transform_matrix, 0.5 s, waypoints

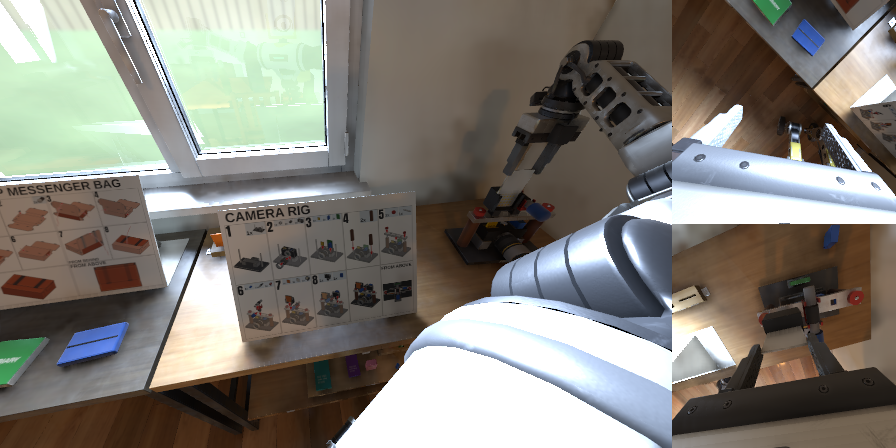R 190 -715 284, 1 0 -100, -58 -82 0, 62. L 391 281 337, 15 0 -99, 0 -100 0, 110. Base. Head -40 41. Camera 104 -54 539, 58 -48 -66, -64 -76 0
right matrix: 0.817 -0.577 0.005 0.190 -0.577 -0.817 -0.005 -0.715 0.007 0.001 -1.000 0.284; gripper: 0.062
left matrix: 0.989 -0.001 0.148 0.391 -0.001 -1.000 -0.003 0.281 0.148 0.003 -0.989 0.337; gripper: 0.110
base: 0.000 0.000 0.000
head: -0.700 0.720

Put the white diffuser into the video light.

right matrix: 0.817 -0.577 0.006 0.190 -0.577 -0.817 -0.005 -0.715 0.008 0.001 -1.000 0.263; gripper: 0.059
